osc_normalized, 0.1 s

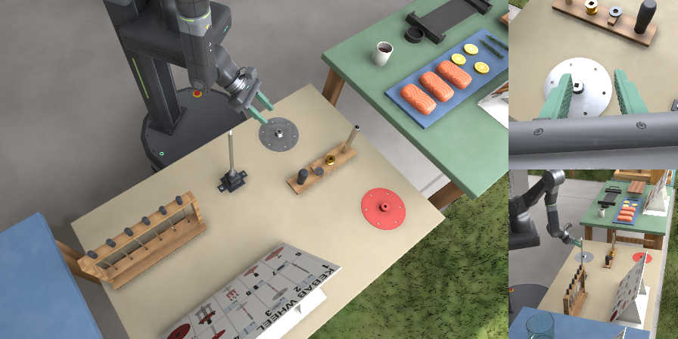R 422 -206 139, 76 -4 -64, -2 -100 4, 46. Base. Camera 587 -812 1000, -13 43 -89, 93 36 3

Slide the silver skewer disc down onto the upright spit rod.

[0.080, 0.052, -0.106, 0.030, 0.029, -0.017, 0.16, 0.000, 0.000, 0.000]
